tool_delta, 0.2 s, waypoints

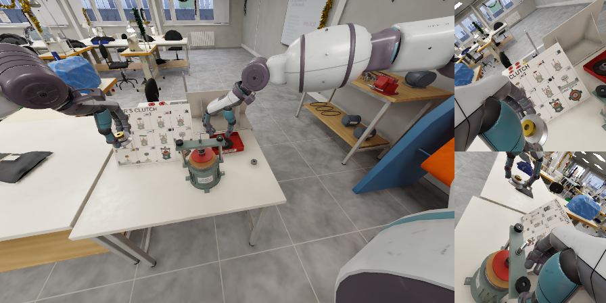R -30 365 509, -1 100 0, -96 -1 27, 43, tips 22 27 153, 33 90 154, 9 90 154. L -361 314 415, 0 100 1, 17 1 -99, 49, tips 21 -23 153, 34 -92 154, 9 -92 154. Camera 630, 0 68 73, 100 0 0

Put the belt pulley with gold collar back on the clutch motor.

R501500498500500501501t500500500i500501500m500500500 L499501499500499500486t503476495i499512498m500512497
